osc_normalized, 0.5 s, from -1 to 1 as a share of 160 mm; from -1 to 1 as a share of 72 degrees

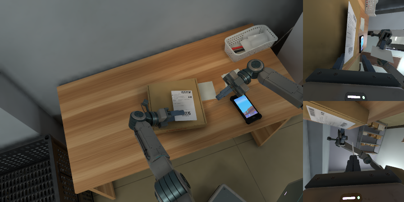R 497 -353 919, 20 98 -9, -95 17 -26, 0. L 599 -198 836, -45 -78 -43, -29 -33 90, 52. Camera 312 163 1904, 36 -28 -89, -74 -67 -9

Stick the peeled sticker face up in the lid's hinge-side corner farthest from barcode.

[0.000, 0.000, 0.000, 0.000, 0.000, 0.000, 1.00, 0.067, 0.157, 0.022, 0.038, -0.056, 0.024, 0.05]
